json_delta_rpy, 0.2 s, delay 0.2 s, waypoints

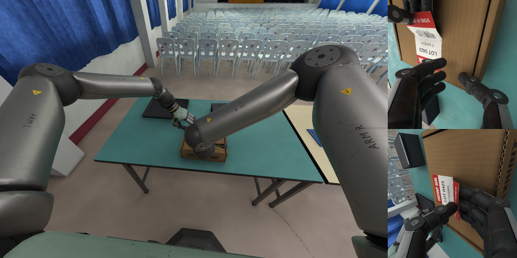R 556 -1 119, 71 -1 -70, -70 1 -71, 0, tips 0 -2 140, 23 19 147, 0 15 147, -23 20 146. L 641 80 111, 0 -53 -85, 2 85 -53, 19, tips 0 19 145, 23 -18 147, 0 -18 147, -23 -18 147. Base. Head 6 46. Camera 135 9 629, 69 7 -72, 10 -99 0

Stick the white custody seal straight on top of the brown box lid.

{"right": {"position": {"x": 4.0, "y": 0.4, "z": 4.0}, "grip": 0.32, "thumb": {"thumb_x": 0.0, "thumb_y": -26.6, "thumb_z": 4.7}, "index": {"index_x": 0.0, "index_y": 14.9, "index_z": 0.0}, "middle": {"middle_x": 0.0, "middle_y": 18.5, "middle_z": -1.0}, "ring": {"ring_x": 0.0, "ring_y": 15.5, "ring_z": 0.0}}, "left": {"position": {"x": -1.6, "y": 0.5, "z": -4.9}, "rotation": {"roll": -0.2, "pitch": 0.5, "yaw": 0.0}, "grip": 0.24, "thumb": {"thumb_x": 0.0, "thumb_y": 11.0, "thumb_z": 3.2}, "index": {"index_x": 0.0, "index_y": -0.3, "index_z": -0.3}, "middle": {"middle_x": 0.0, "middle_y": -0.1, "middle_z": -0.1}, "ring": {"ring_x": 0.0, "ring_y": -0.2, "ring_z": -0.1}}, "base": {"forward": 0.1, "left": -0.1, "turn_left": 0.0}, "head": {"pan": -0.1, "tilt": 0.1}}
